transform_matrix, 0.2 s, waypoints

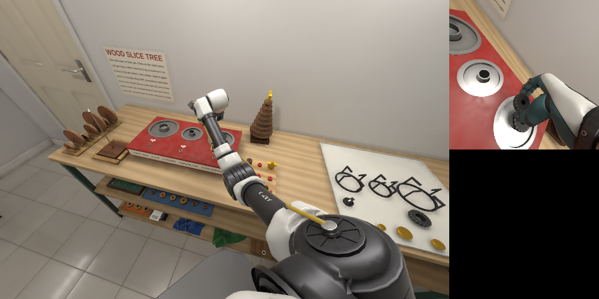R 642 -394 140, 0 0 -100, 88 -48 0, 39, tips 15 19 124, 24 73 125, 6 73 126, -10 42 56, -22 42 51. Base. Head -36 41. Camera 92 -53 611, 57 -43 -70, -58 -81 4
matrix: 0.482 0.876 -0.005 0.642 0.876 -0.482 -0.002 -0.394 -0.004 -0.003 -1.000 0.140; gripper: 0.039; thumb: 0.015 0.019 0.124; index: 0.024 0.073 0.125; middle: 0.006 0.073 0.126; ring: -0.010 0.042 0.056; little: -0.022 0.042 0.051
base: 0.000 0.000 0.000
head: -0.620 0.723

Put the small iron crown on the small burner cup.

matrix: 0.395 0.919 -0.006 0.686 0.919 -0.395 -0.001 -0.351 -0.003 -0.005 -1.000 0.141; gripper: 0.025; thumb: 0.015 0.034 0.122; index: 0.023 0.066 0.124; middle: 0.006 0.065 0.123; ring: -0.010 0.043 0.056
